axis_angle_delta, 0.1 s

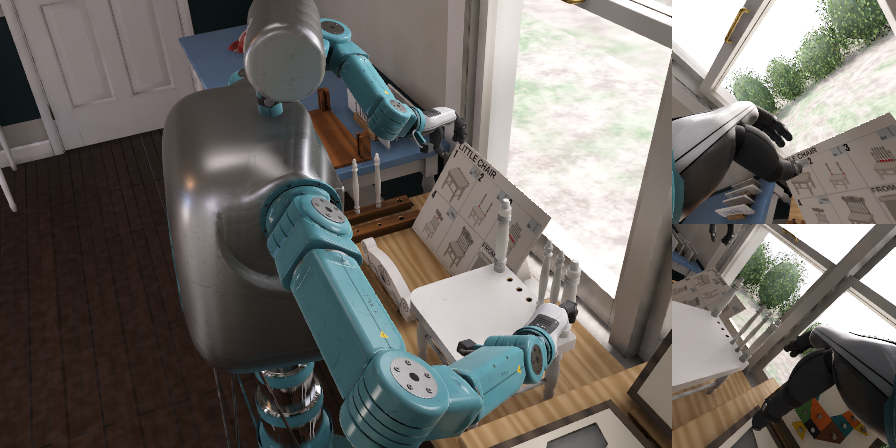R 415 -300 362, 34 25 -91, 73 54 42, 96, tips 15 -12 123, 21 106 124, 4 106 125. L 473 266 425, 39 17 -90, -80 -42 -43, 33, tips 15 -22 125, 24 -71 126, 6 -71 125. Base. Camera -71 -994 1216, 16 79 -59, 97 -25 -7

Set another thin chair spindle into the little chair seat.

right position: 0.0 0.0 0.0; rotation: -0.98 -0.21 -0.02 0.1
left position: -1.1 6.0 -1.1; rotation: 0.06 0.02 1.00 8.3; thumb: 0.0 0.0 0.0; index: 0.0 0.0 0.0; middle: 0.0 0.0 0.0
base: 0.0 0.0 0.0
